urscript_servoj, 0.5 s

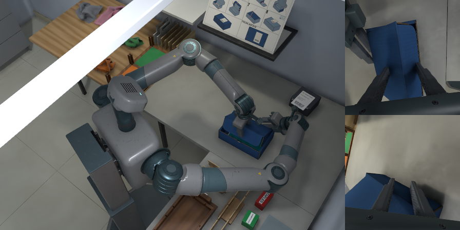R joints 71 33 -78 63 120 -71 -5, 712 -127 57, -11 71 -70, 34 -63 -70, 39. L joints 102 -4 -106 88 92 -77 20, 579 -136 142, 18 6 -98, -93 -31 -19, 66. Torso joints 691. Base. Camera -160 -777 1598, 28 52 -81, 81 -57 -8
servoj([1.2323, 0.5686, -1.3626, 1.0915, 2.0994, -1.2385, -0.0786]) # right
rq_move(177) # right
servoj([1.7755, -0.0766, -1.8478, 1.5308, 1.6030, -1.3522, 0.3456]) # left
rq_move(123) # left
set_torso([0.691])
set_base([0.000, 0.000, 0.0000])

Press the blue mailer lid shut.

servoj([1.2303, 0.5691, -1.3622, 1.0913, 2.1006, -1.2389, -0.0785]) # right
servoj([1.7756, -0.1126, -1.9132, 1.5859, 1.4835, -1.3384, 0.4645]) # left
rq_move(129) # left
set_base([0.000, 0.000, -0.0001])
